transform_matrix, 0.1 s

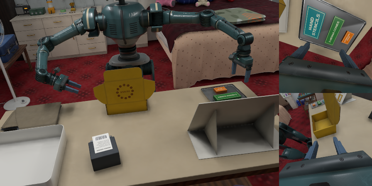R 444 -270 947, 2 88 -47, 100 -2 -1, 50. L 446 642 962, 0 0 -100, -96 -29 0, 100. Base. Camera 1632 144 1593, -86 -5 -51, -1 100 -8
right matrix: 0.017 1.000 0.018 0.444 0.465 -0.024 0.885 -0.270 0.885 -0.007 -0.466 0.947; gripper: 0.050
left matrix: 0.292 -0.957 0.004 0.446 -0.957 -0.292 0.000 0.642 0.001 -0.004 -1.000 0.962; gripper: 0.100
base: 0.000 0.000 0.000

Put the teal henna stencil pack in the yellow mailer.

right matrix: 0.017 1.000 0.017 0.444 0.465 -0.023 0.885 -0.270 0.885 -0.007 -0.466 0.947
left matrix: 0.292 -0.956 0.003 0.446 -0.956 -0.292 0.000 0.643 0.001 -0.003 -1.000 0.962
base: 0.004 0.023 -0.078
